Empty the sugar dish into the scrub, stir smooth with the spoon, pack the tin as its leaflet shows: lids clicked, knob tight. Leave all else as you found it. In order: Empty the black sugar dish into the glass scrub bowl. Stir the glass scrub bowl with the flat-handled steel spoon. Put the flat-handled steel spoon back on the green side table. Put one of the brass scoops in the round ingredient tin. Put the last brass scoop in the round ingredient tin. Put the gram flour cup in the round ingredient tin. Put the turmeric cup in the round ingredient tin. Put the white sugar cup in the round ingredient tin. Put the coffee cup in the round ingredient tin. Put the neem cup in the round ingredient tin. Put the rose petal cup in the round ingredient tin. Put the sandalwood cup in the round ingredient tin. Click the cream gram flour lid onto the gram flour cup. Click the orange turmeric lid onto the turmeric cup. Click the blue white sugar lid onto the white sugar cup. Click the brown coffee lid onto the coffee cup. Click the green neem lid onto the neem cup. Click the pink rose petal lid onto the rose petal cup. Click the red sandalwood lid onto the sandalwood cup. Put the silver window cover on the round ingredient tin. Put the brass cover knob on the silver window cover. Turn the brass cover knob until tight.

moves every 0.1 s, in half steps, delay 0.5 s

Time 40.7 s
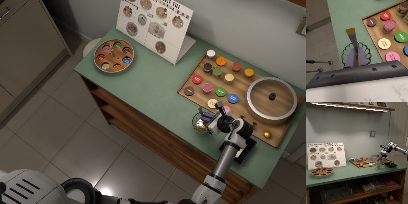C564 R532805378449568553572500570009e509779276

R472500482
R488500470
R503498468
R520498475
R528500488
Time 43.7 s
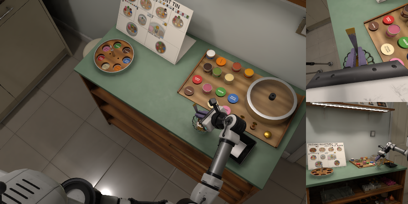C564 R525805382449568553572500570009e508781276

R525500520
R512500530
R497500532
R482500526
R472500514
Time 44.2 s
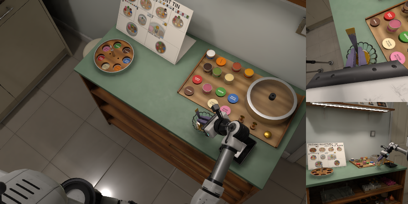C564 R529805376448568553572500570009e508781272

R468500495
R473500480
R488500470
R501500468
R505500479
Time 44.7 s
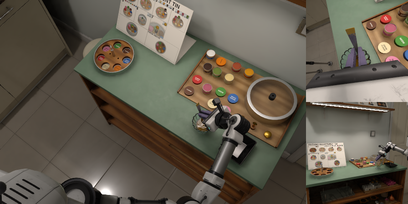C564 R529805382449568552572500570009e509779278

R501500492
hold
hold
R502500500
R515500496
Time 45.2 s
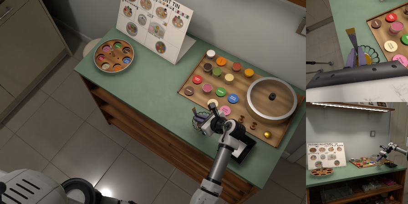C564 R525805377449568553572500570009e508781271

R527500494
R532500505
R526500518
R512500530
R497500532
